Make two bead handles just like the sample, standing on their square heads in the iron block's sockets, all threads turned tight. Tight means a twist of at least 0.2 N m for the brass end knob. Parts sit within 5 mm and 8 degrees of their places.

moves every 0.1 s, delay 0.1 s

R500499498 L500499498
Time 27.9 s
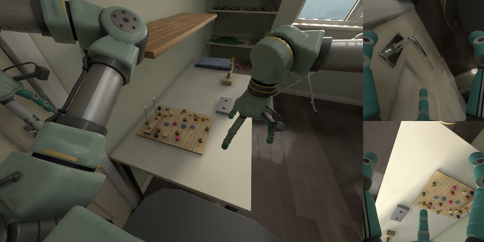C543 R548582323500600500407500538142t500418647i571541647m429541647e601516278 L406561308500600499593500463142t500582647i571459647m429459647e468519334 E522543

E492501
E470504
E438508
L501498499 E403513
R501499499 E374517
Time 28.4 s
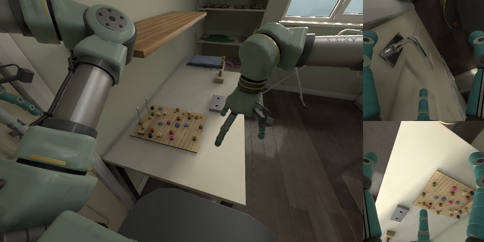C544 R539582327500600499404500529142t500418647i571541647m429541647e596516287 L399561299500600499596500471142t500582647i571459647m429459647e458518331 E517543

E354519
E346520
E351519
E367517
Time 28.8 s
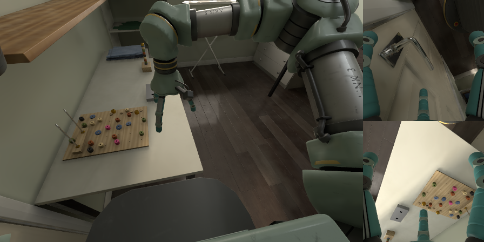C548 R481580334500600499403500475142t500418647i571541647m429541647e551515330 L377559237500600499597500526142t500582647i571459647m429459647e411517295 E485548

E395514
E431509
hold
hold
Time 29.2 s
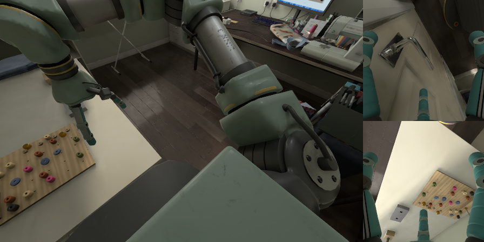C552 R432579312500600500428500431142t500418647i571541647m429541647e495513343 L389558177501600500572500570142t500582647i571459647m429459647e390515244 E456551

hold
hold
hold
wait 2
B500496500
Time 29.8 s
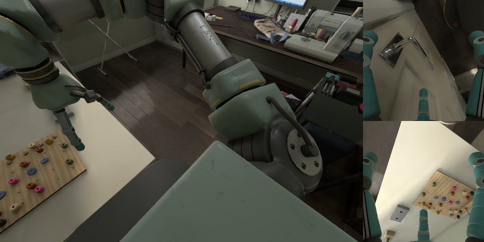C552 R430579310500600500430500429142t500418647i571541647m429541647e492513343 L390558173501600500570500572142t500582647i571459647m429459647e389515241 E454552

B500486501
B500472502
B500459502
B500448502
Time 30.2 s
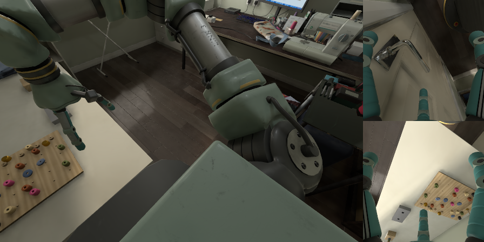C552 R431579311501600500430501429142t500418647i571541647m429541647e494513345 L391558175501600500570499572142t500582647i571459647m429459647e392515243 E454552

B500440503
B500435504
B500432504
B500432503
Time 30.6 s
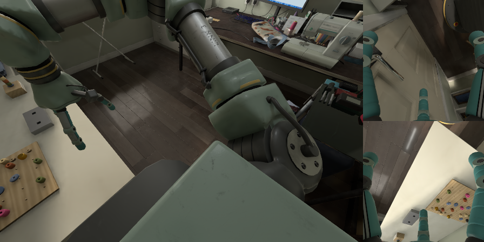C552 R430579311500600500430500429142t500418647i571541647m429541647e490513340 L391557174500600499570500572142t500582647i571459647m429459647e387515239 E454552

B501436503
B501442503
B500451502
B500462502
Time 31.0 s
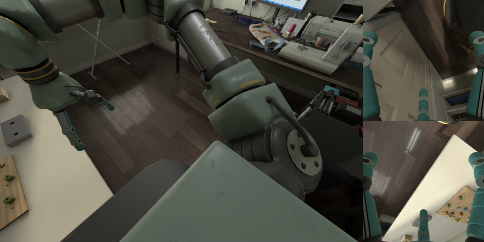C552 R429579310500600499430500429142t500418647i571541647m429541647e489513340 L390557173500600499570500572142t500582647i571459647m429459647e387515238 E454552

B500475501
B500487501
B503492500
B510488501
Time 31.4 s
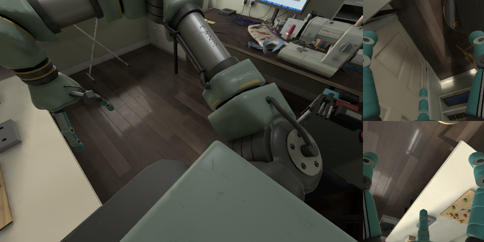C552 R429579310500600499430500429142t500418647i571541647m429541647e490513341 L390557173500600499570500572142t500582647i571459647m429459647e388515239 E454552

B518477502
B526466502
B533457502
B538451503
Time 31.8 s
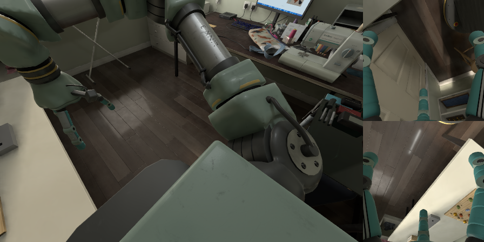C552 R430579312500600500430500429142t500418647i571541647m429541647e493514345 L390558175501600500570500572142t500582647i571459647m429459647e390516244 E454552

B540447503
B541445504
B541447503
B539450503
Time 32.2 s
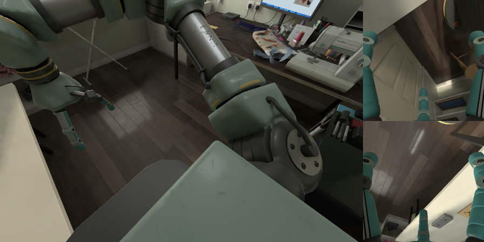C552 R430579310500600500430500429142t500418647i571541647m429541647e492513339 L390558173501600499570500572142t500582647i571459647m429459647e389515237 E454552

B534455502
B528462503
B522471502
B514482501
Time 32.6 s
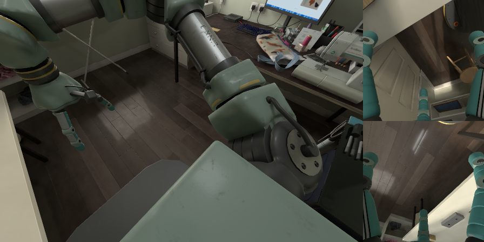C552 R430579310500600499430500429142t500418647i571541647m429541647e491513339 L390557173500600499570500572142t500582647i571459647m429459647e389515237 E454552

B506492500
R499498495 B506498500
B513498501
B522495502
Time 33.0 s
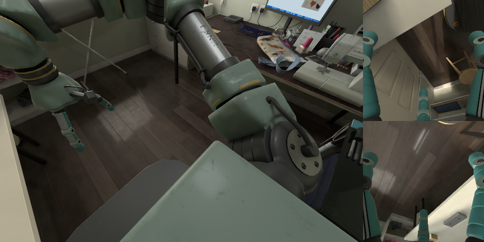C552 R429578310500600500430500428142t500418647i571541647m429541647e491513344 L390558173500600500570500572142t500582647i571459647m429459647e388515242 E454552

L498499507 B531492502
B540489502
B546488502
B550487503
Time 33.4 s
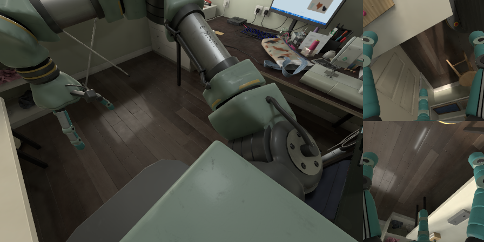C552 R429579311500600500430500429142t500418647i571541647m429541647e492514341 L390558174501600499570500572142t500582647i571459647m429459647e391516240 E454552

B553487504
B555486504
B555486503
B553486503
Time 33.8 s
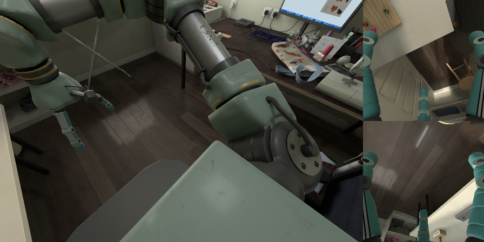C552 R430579311501600500430500429142t500418647i571541647m429541647e492513343 L390558174501600500570500572142t500582647i571459647m429459647e389515241 E454552

B549487503
B544489502
B538491502
B530493502
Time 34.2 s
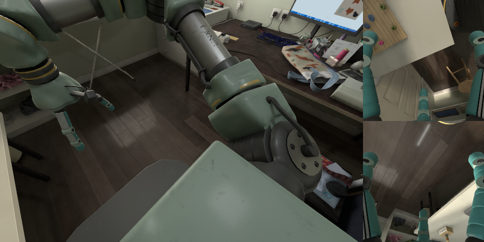C552 R430579310501600499430500429142t500418647i571541647m429541647e493513340 L391557173501600499570500572142t500582647i571459647m429459647e391515238 E454552

B521494502
B511497501
B506501500
B509507500
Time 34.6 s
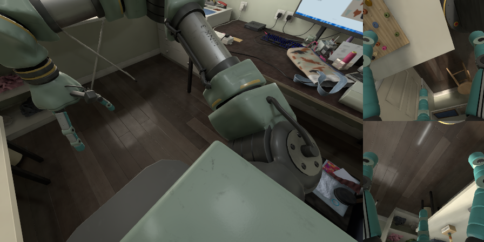C552 R430579310501600499430500429142t500418647i571541647m429541647e493513341 L391557173501600499570500572142t500582647i571459647m429459647e390515239 E454552

B519515501
B530524502
B539531503
B546536503
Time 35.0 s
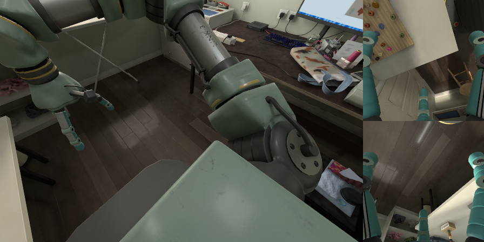C552 R428579311500600500430500429142t500418647i571541647m429541647e489514343 L389557174500600499570500572142t500582647i571459647m429459647e387516241 E454552

B550539504
B552541504
B551541504
B549538503
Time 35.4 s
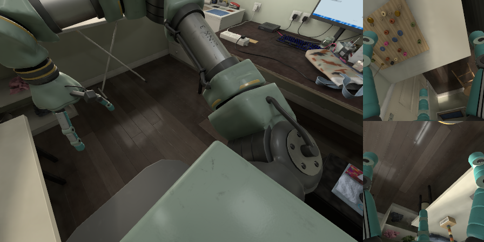C552 R430579310501600500430500429142t500418647i571541647m429541647e495513342 L390558174501600499570500572142t500582647i571459647m429459647e393516240 E454552

B544534503
B536528503
B527521502
B517513501
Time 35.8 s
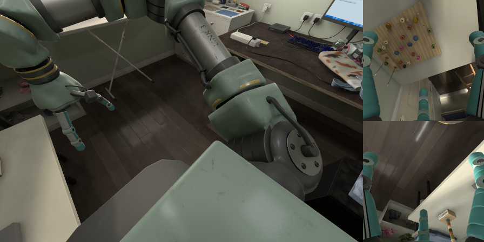C552 R430579310501600500430500429142t500418647i571541647m429541647e496513342 L391558173501600499570500572142t500582647i571459647m429459647e393515240 E454552

hold
hold
hold
hold
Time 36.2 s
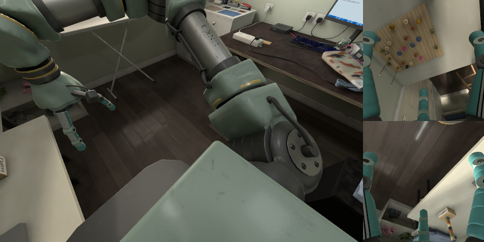C552 R430579310500600500430500429142t500418647i571541647m429541647e493513343 L391557173500600500570500572142t500582647i571459647m429459647e390515241 E454552

hold
hold
hold
hold
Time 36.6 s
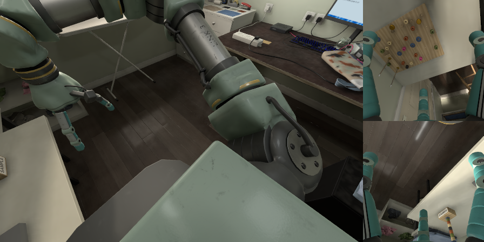C552 R430579310501600500430500429142t500418647i571541647m429541647e492513343 L390558174501600499570500572142t500582647i571459647m429459647e390516241 E454552

hold
hold
hold
hold
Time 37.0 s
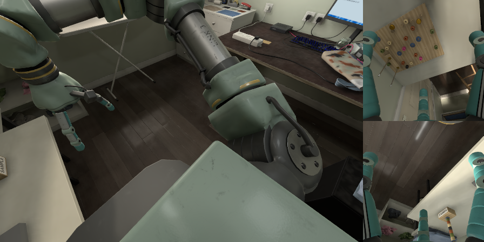C552 R430579310500600500430500429142t500418647i571541647m429541647e491513343 L390558173500600500570500572142t500582647i571459647m429459647e389515241 E454552

R501500500 L501500500
R502505500e499507500 L502505500e501508502
R502512499e499514500 L502512500e501515502
R502517500e499520500 L502517500e501521502
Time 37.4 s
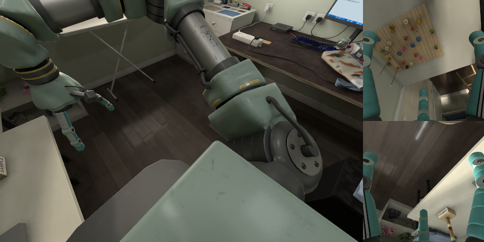C552 R430579310500600500430500429142t500418647i571541647m429541647e492513343 L390558173501600500570500572142t500582647i571459647m429459647e389515241 E454552

R501516500e499519500 L501516500e501520502
R501510500
hold
hold
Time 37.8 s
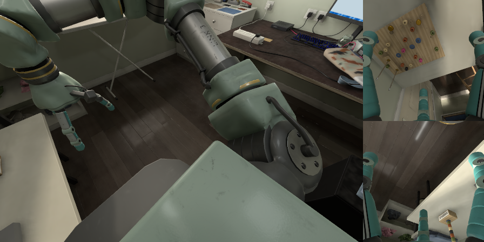C552 R430579310501600500430500429142t500418647i571541647m429541647e492513343 L390558174501600500570500572142t500582647i571459647m429459647e389515241 E454552

L502499499
hold
hold
hold
E504500
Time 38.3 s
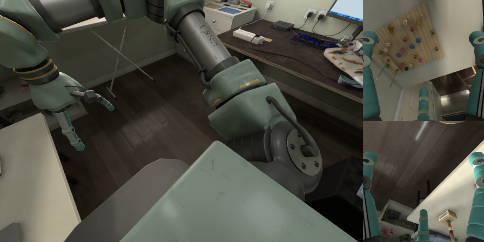C552 R430579310500600500430500429142t500418647i571541647m429541647e492513343 L390558173501600500570500572142t500582647i571459647m429459647e389515241 E454552

E517499
E540498
E569497
E599495
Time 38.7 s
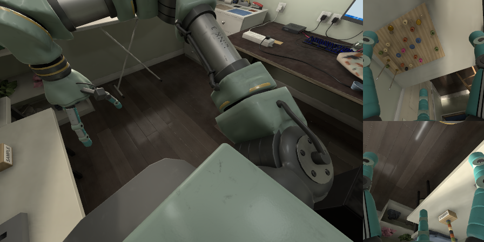C552 R437579316500600500424500435142t500418647i571541647m429541647e501513343 L386558183501600499576500566142t500582647i571459647m429459647e391516250 E459551

E626494
E648492
E664492
E675491
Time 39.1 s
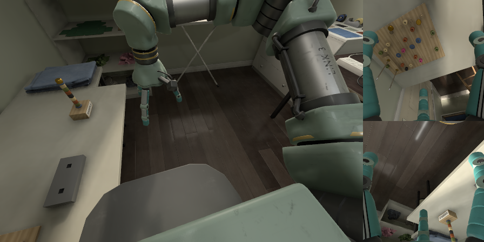C550 R496580336500600499401500489142t500418647i571541647m429541647e565514322 L379558255500600499599500512142t500582647i571459647m429459647e421516307 E493550

E679491
E677491
E667491
E652492
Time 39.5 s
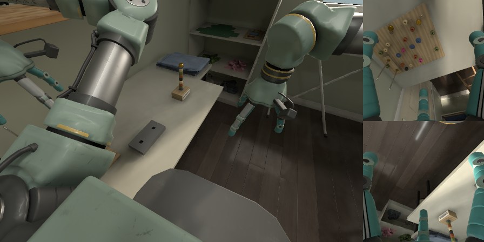C548 R561580316500600499414500551142t500418647i571541647m429541647e607515263 L419559322500600499586500449142t500582647i571459647m429459647e484517339 E530548

E631493
E605495
E574496
E543498
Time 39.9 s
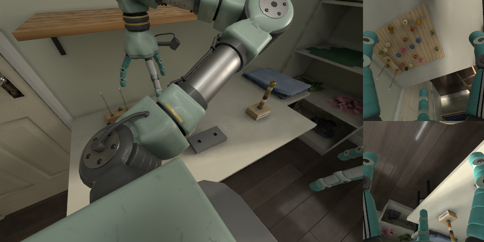C547 R597581272500600500453500588142t500418647i571541647m429541647e610515203 L478560350499600500548500412142t500582647i571459647m429459647e543517331 E561546

hold
hold
hold
hold
